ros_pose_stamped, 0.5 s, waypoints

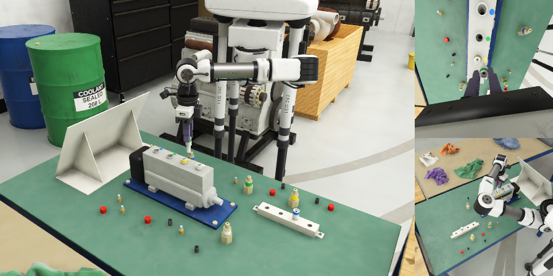R 661 -114 250, 0 0 -100, -100 -7 0, 19. Base. Camera 1612 250 809, -83 -26 -48, -30 95 1
pose: {position: {x: 0.6609, y: -0.1142, z: 0.2503}, orientation: {x: 0.731, y: -0.682, z: -0.001, w: 0.002}}
gripper: {position: 0.0194}
base: {forward: 0.0000, left: 0.0000, turn_left: 0.000}

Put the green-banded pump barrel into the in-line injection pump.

pose: {position: {x: 0.6611, y: -0.1789, z: 0.2433}, orientation: {x: 0.731, y: -0.682, z: 0.002, w: 0.003}}
gripper: {position: 0.0005}
